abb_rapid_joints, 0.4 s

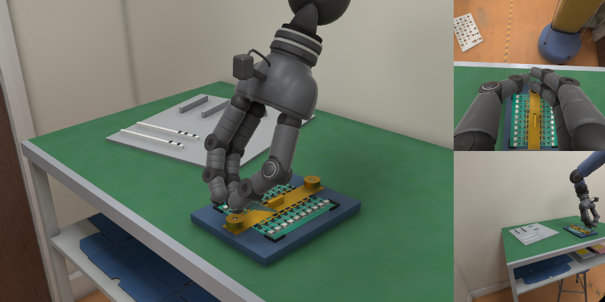R joints 109 27 -139 91 -74 41 41, 678 -302 863, -54 -7 -84, -16 99 2, 0, tips 0 -11 177, 15 10 178, -15 11 178. Torso joints 686. Camera 390 -819 1189, 43 80 -41, 87 -50 -5
MoveAbsJ [108.6,27.3,-138.9,91.0,-74.1,40.6,40.7], vmax, fine, tool0;
g_MoveTo 0.0;
Set_thumb [0.0,-10.9,176.9];
Set_index [15.2,9.6,177.9];
Set_middle [-15.2,11.1,178.3];
Set_torso [685.8];

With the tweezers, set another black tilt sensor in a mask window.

MoveAbsJ [108.7,27.3,-138.9,91.0,-74.3,40.8,40.5], vmax, fine, tool0;
Set_thumb [0.0,-6.5,175.1];
Set_index [15.2,5.3,176.2];
Set_middle [-15.2,7.8,177.1];
